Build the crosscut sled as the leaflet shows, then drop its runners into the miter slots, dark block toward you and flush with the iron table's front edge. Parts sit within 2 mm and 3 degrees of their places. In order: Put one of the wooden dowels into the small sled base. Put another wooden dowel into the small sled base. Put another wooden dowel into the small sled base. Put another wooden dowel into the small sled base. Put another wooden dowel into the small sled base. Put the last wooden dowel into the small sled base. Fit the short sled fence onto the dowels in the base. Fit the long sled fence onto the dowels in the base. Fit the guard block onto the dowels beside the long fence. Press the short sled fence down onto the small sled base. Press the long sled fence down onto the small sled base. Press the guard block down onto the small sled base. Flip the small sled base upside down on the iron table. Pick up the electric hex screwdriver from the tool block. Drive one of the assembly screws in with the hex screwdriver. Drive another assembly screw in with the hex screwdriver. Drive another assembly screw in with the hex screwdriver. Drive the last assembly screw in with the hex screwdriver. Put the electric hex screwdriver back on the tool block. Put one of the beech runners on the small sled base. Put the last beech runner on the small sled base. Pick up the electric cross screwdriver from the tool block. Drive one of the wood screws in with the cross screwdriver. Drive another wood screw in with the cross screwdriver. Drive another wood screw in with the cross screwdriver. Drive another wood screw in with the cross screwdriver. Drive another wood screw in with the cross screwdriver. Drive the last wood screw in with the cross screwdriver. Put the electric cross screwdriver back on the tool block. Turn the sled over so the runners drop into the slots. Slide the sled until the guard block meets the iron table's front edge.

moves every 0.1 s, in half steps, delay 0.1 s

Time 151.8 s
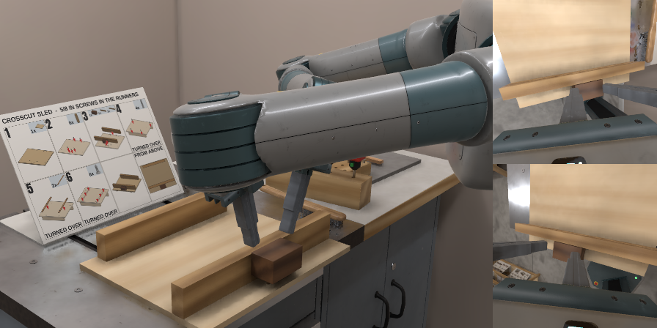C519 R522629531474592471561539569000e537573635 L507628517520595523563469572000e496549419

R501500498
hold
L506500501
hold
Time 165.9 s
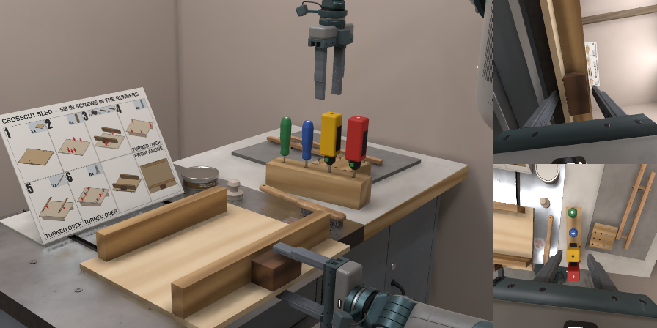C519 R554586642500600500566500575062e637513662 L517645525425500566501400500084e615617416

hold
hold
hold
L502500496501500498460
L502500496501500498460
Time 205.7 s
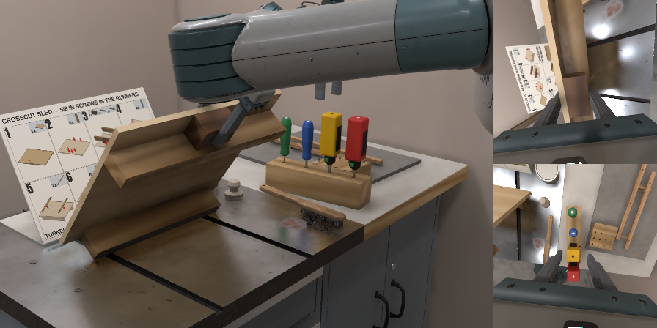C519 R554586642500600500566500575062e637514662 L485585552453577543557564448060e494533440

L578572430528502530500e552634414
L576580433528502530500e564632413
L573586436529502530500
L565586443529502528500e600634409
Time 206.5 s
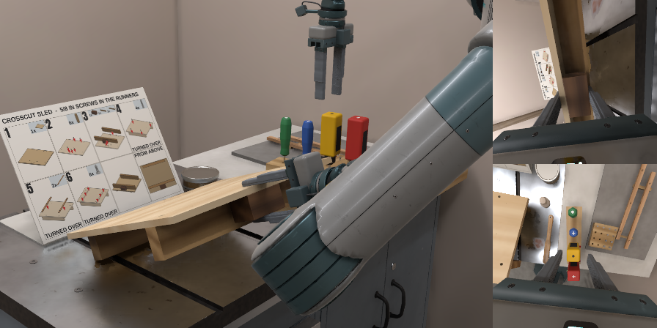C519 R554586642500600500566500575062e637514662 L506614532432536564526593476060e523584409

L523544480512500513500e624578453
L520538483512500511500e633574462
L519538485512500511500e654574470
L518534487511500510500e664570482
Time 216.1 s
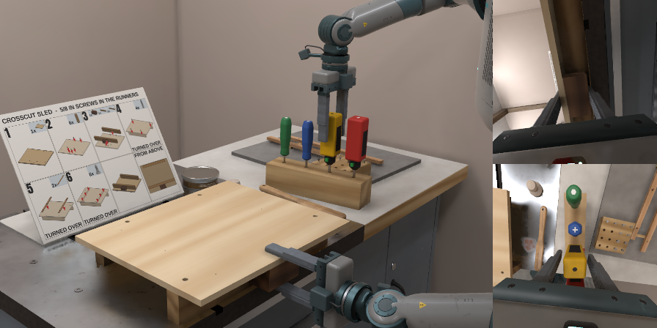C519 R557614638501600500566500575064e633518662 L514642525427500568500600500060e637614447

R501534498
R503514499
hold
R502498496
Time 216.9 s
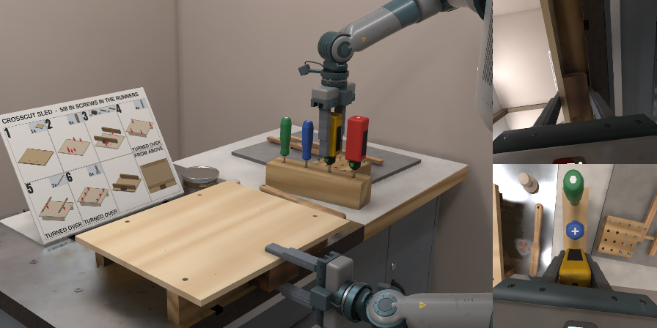C519 R557622638500600500566500575043e631520662 L514642525427500568500600500060e637614447

R501498498500500500490
R501498498500500500490
R501498498500500500490
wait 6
R501456498
R501414498
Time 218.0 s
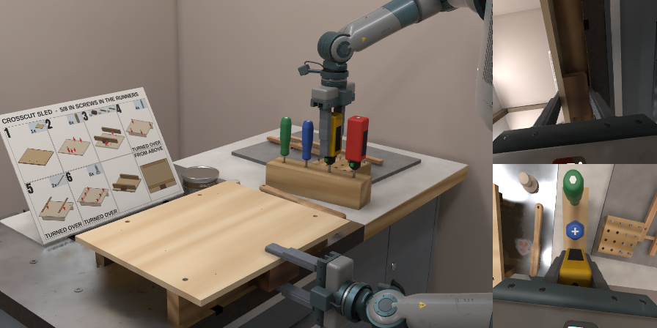C519 R557622638501600500566500575043e631520662 L514642525427500568500600500060e637614447

R502380496
R504376497
R506398501499496502500
R512424511500490500500
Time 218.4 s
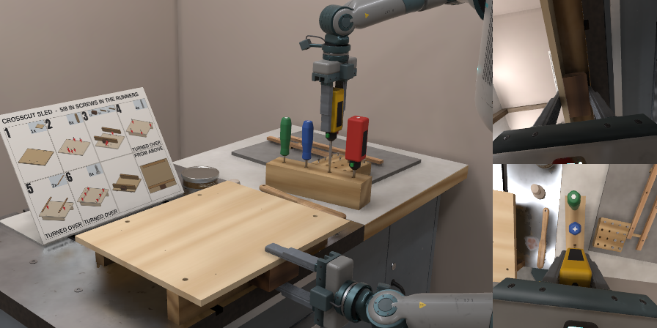C519 R557604639500600500566500575043e635517662 L514642525427500568500600500060e637614447

R524456523500472500500 L501498498500500500500
R537476539500452500500
R545490548500438500500e556486490
R551492555502432501500e564488489
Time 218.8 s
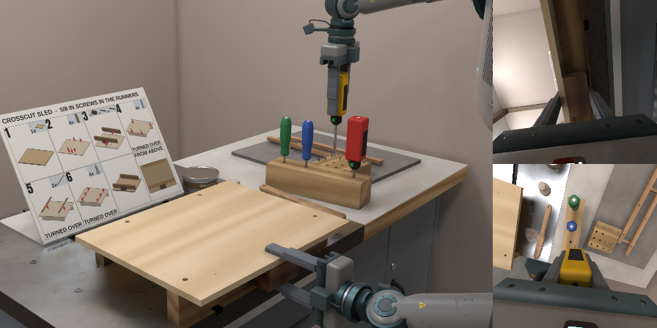C519 R562597643500600500551500586043e642514661 L514642525427500568500600500060e637614447

R552492557502432501500e561490486
R551494559502432501500
R546496559500432500500
R543498562500432500500
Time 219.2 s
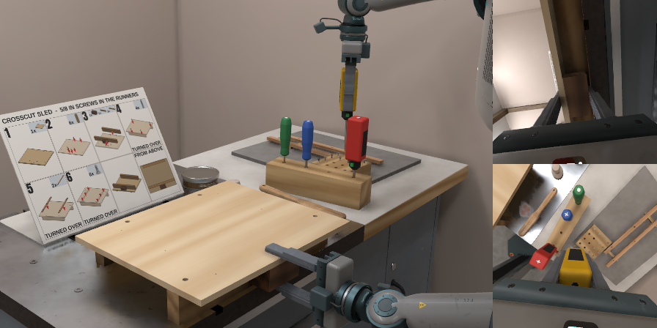C519 R570597654500600500512500599043e652511659 L514642525427500568500600500060e637614447

R537498564500432500500
R535500564502432501500
R532500565501432503500
R529502566501432503500
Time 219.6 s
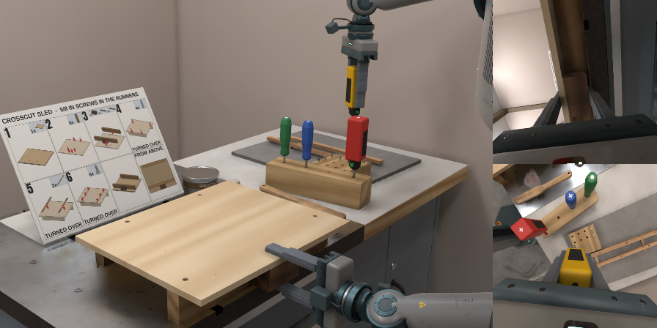C519 R576597665500600499471501596043e658509657 L514642525427500568500600500059e637614447

R528502568500432500500e511502496
R528504568500434500500
R523512556500444500500
R519522543502456501500
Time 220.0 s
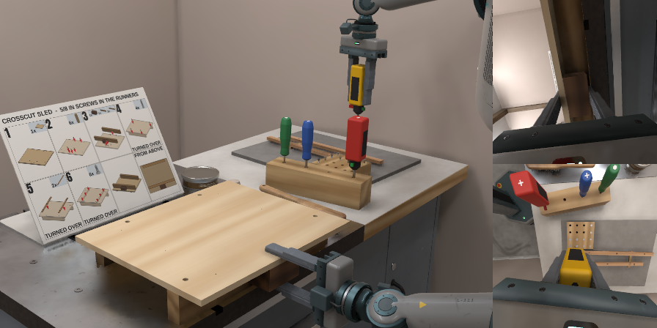C519 R581599678499600498436501577043e660509656 L514642525427500568500600500060e637614446

R511532523502474501500
R505536507
R503526499
hold
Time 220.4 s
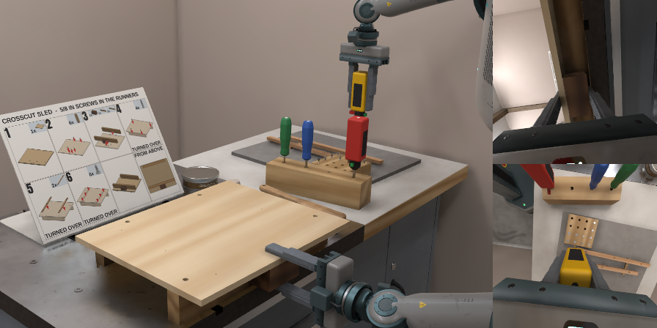C519 R583605682499600498425501566043e659509656 L514642525427500568500600500059e637614447

hold
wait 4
R499494497
hold
hold
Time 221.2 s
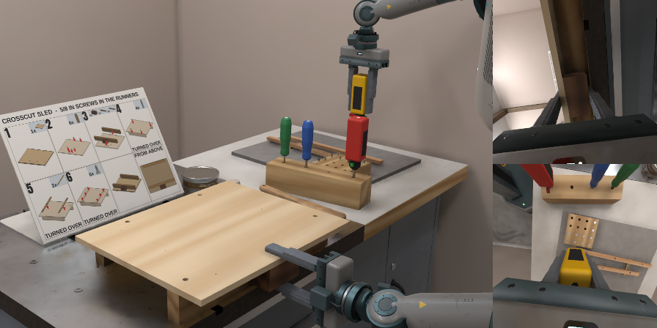C519 R583606682499600498425500566043e659510657 L514642525427500568500600500059e637615446

hold
hold
hold
hold
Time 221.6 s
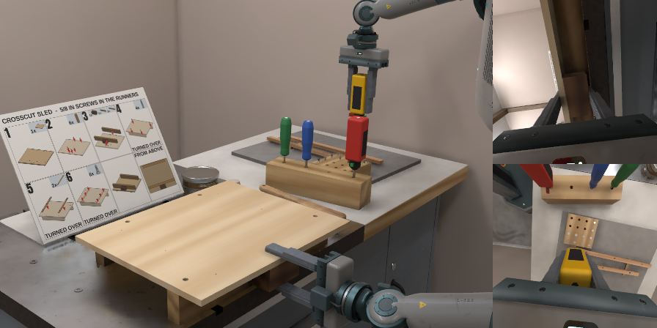C519 R582606682499600498425500566043e659510657 L514642525427500568500600500060e637614447

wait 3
R502496496
R498506490
R494514486
R492520485
R495520488
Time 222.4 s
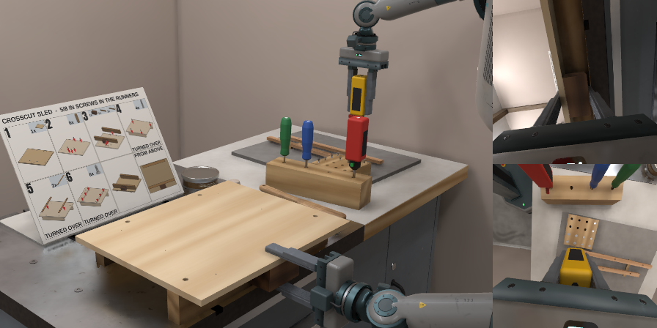C519 R582607681499600498425501566043e658510657 L514642525427500568500600500060e637614447

R499520493
R502518496
hold
hold
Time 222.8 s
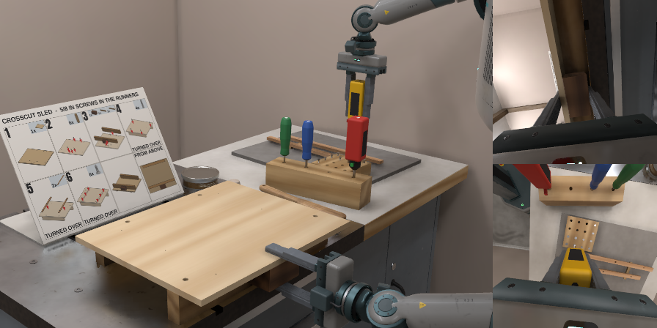C519 R581610680499600499425500566043e657510657 L514642525427500568500600500059e637614447

R504516497
hold
R504516496
hold
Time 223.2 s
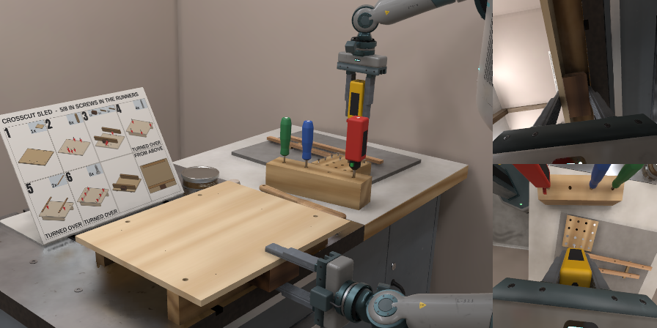C519 R581610681498600500425499566043e657510657 L514642525427500568500600500059e637614447

hold
hold
R503516495496498498490
R501516494497498501490
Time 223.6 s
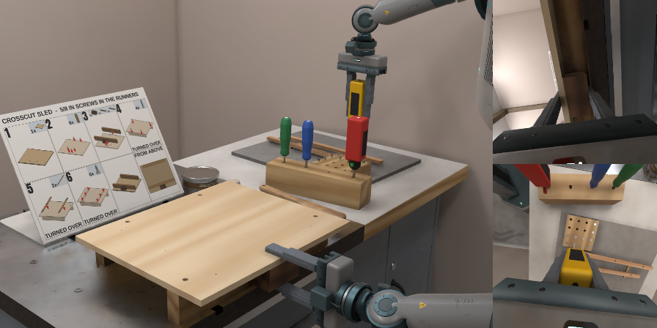C519 R581610681499600500425499566042e656510657 L514642525427500568500600500059e637615446

R500516496497500501490
hold
hold
hold
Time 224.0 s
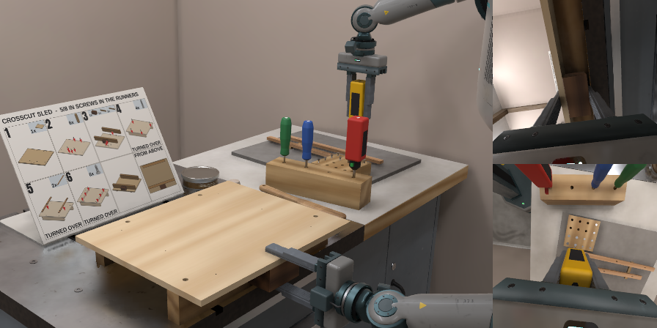C519 R581610680500600499425501566042e656510658 L514642525427500568500600500059e637615446

R499492497
R499466497
R498442499e524498492
R501426498
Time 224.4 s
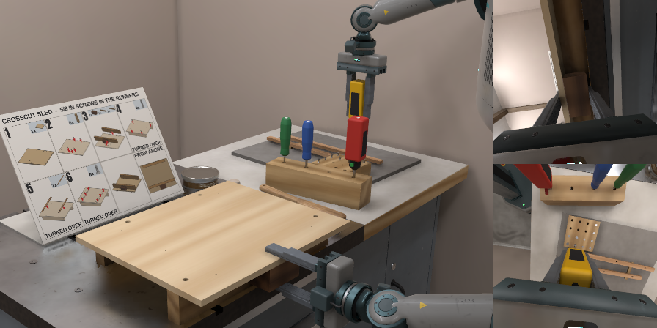C519 R581609680500600498425501566042e657510657 L514642525427500568500600500059e637615446

R503444495
hold
R502490496
hold
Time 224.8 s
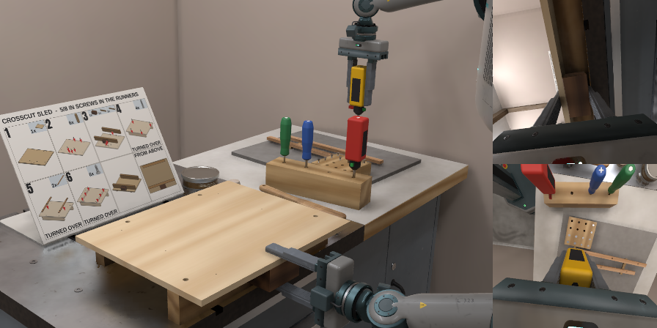C519 R581600680499600499425500566042e660510656 L514642525427500568500600500060e637615447

hold
hold
hold
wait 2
R505498503
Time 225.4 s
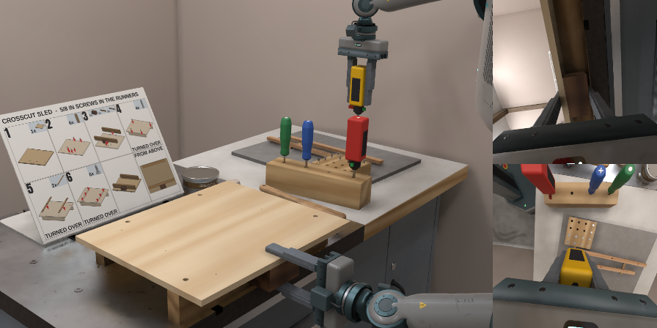C519 R581600680499600499425501566042e660510656 L514642525427500568500600500060e637615446

R510504507
R511520505
R506534501
R504530497
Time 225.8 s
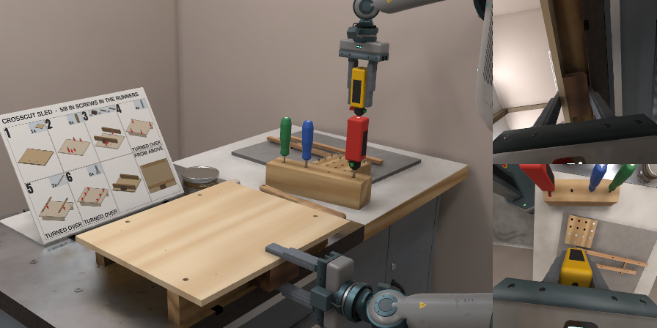C519 R582602681499600498425501566042e660510656 L514642525427500568500600500060e637615446

hold
hold
hold
hold
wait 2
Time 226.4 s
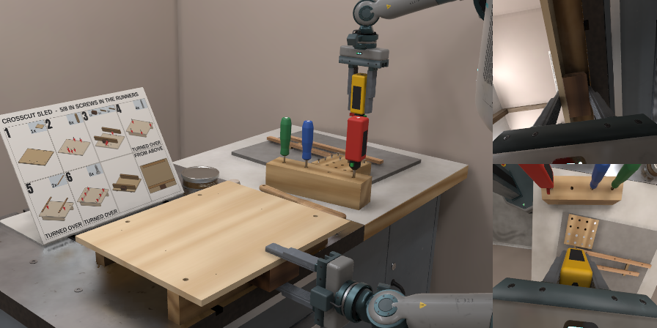C519 R582606681499600498425501566042e659510657 L514642525427500568500600500060e637615446

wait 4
R496506491
R492514485499502502500
R492516485499514502500
R496510489499530502500
R501504494502540501500
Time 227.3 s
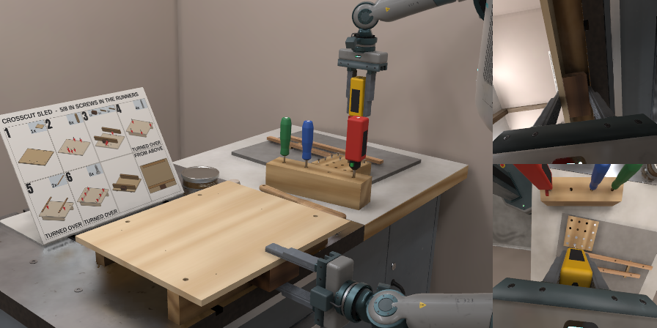C519 R581608680499600498427500568042e658510657 L514642525427500568500600500059e637615446

R503504495500544500500
R502502496500542500500
R501502498500542500500
R501502498502542501500
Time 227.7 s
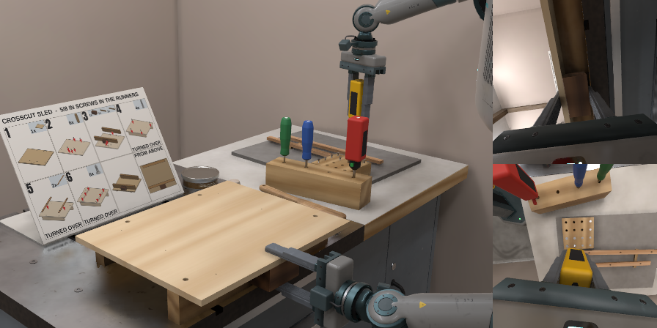C519 R581610680498600498446500584042e657510657 L514642525427500568500600500060e637615446

R502502496502542501500
R502504496500538500500
R504506497500528500500e499510502
R503506499500504500500
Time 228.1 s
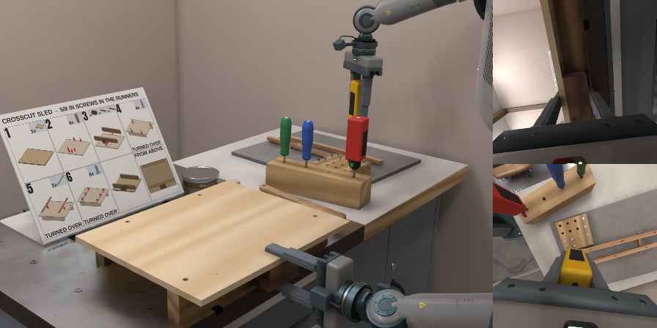C519 R581610680498600500468500595042e657509657 L514642525427500568500600500059e637615446

R501502498500480500500
R502500496500464500500
R502500496500458500500
R502500496500456500500
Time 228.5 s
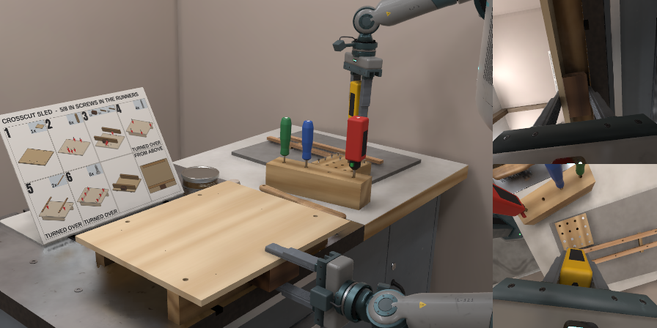C519 R581611680498600499464500593042e657511657 L514642525427500568500600500060e637614447

R502500496500454500500
R501500498500454500500
R501500498500456500500
R501500498500456500500
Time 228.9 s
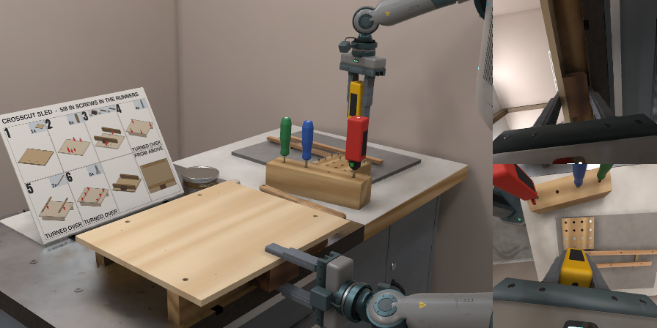C519 R581611679498600499440500580042e657510657 L514642525427500568500600500059e637614447

R502500496500456500500
R502500496500456500500
R501500498500456500500
R501500498500456500500
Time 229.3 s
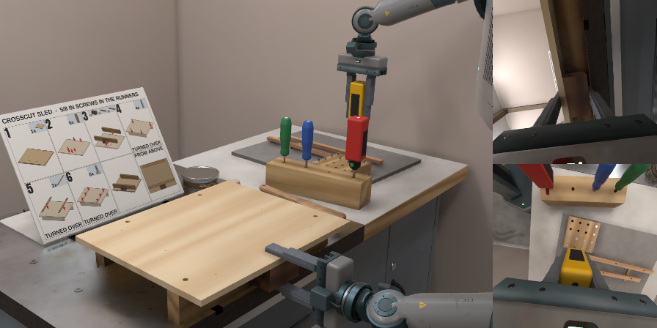C519 R581611679499600498422500562042e657510657 L514642525427500568500600500059e637614447

R501500498500456500500
R504500497500456500500
R501500498500458500500e502510501
R501500498500462500500
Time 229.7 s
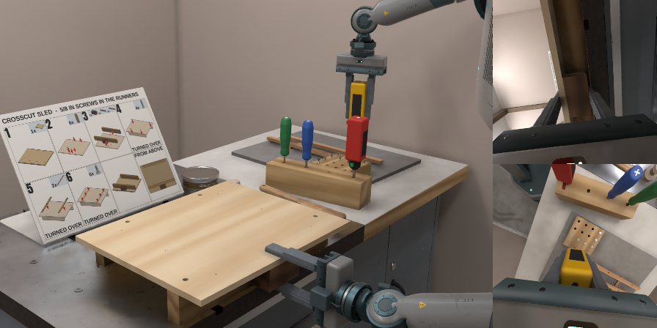C519 R581611679499600498408500539042e656510658 L514642525427500568500600500059e637614446

R501500498500472500500
R501500498500496500500
R504500497502522501500
R504500497502540501500
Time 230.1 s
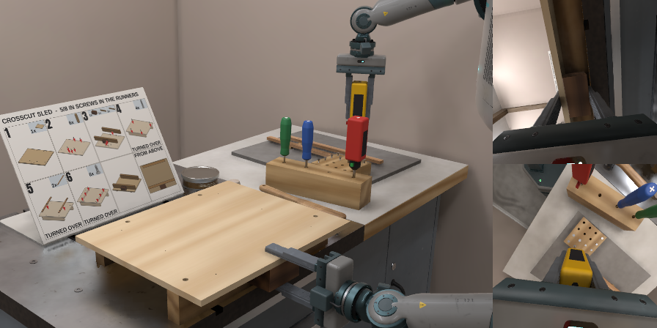C519 R581611680500600498403500523042e656511658 L514642525427500568500600500059e637615446

R504500497500548500500
R501500498500550500500
R501500498500548500500
R501500498500542500500
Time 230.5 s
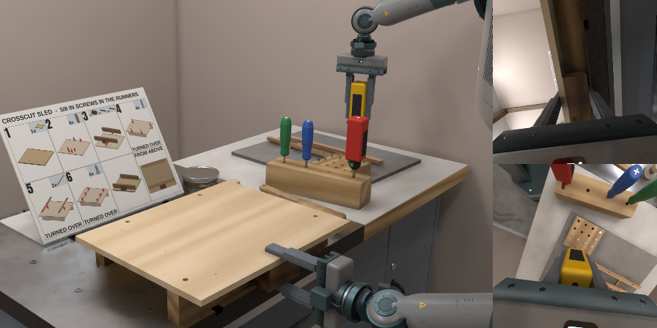C519 R581611680499600498412500547042e657511657 L514642525427500568500600500059e637615446

R503502499500534500500
R501504498500522500500
R502506496
R502508496
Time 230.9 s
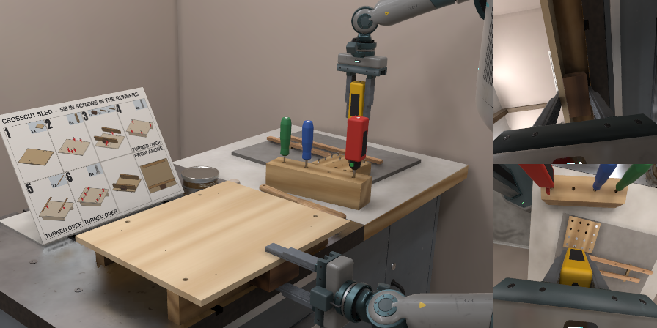C519 R581611680499600498424500565042e657510657 L514642525427500568500600500060e637614446

hold
R503508499
hold
hold
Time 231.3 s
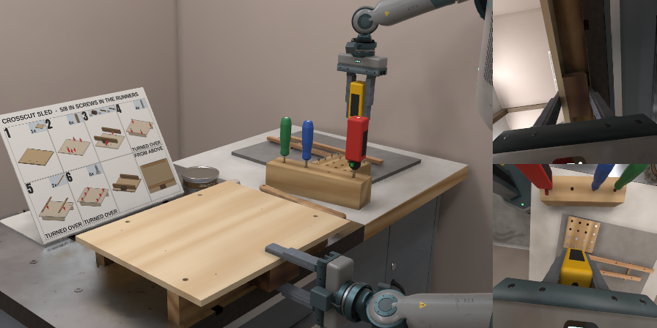C519 R581611679499600499424500566042e657510657 L514642525427500568500600500059e637614447

hold
R501484498
R503458499
R501434498
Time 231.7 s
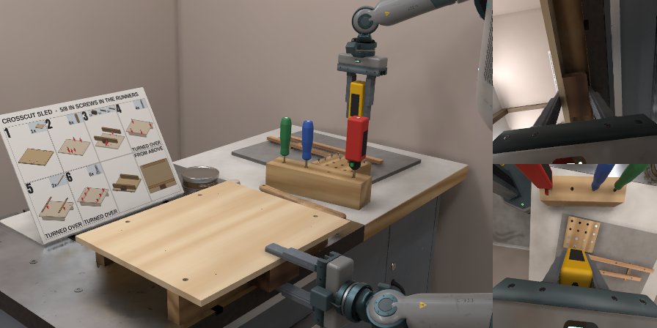C519 R581610679499600498424500566042e657510657 L514642525427500568500600500059e637615446

R502424496
R501444494
hold
hold
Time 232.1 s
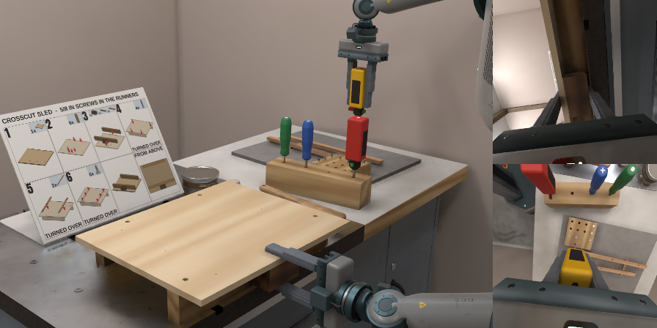C519 R581600680499600498425500566042e660509656 L514642525427500568500600500059e637614447

hold
hold
hold
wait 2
R494456477500492500500
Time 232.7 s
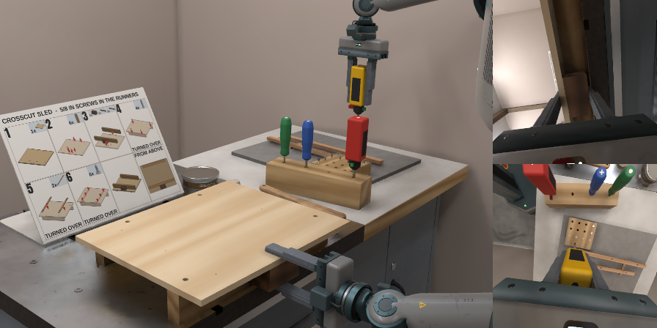C519 R581600680499600498425500566042e660509656 L514642525427500568500600500060e637614447

R486418453500482500500e511504496
R473388424500468500500
R468384403500458500500
R464384394500454500500
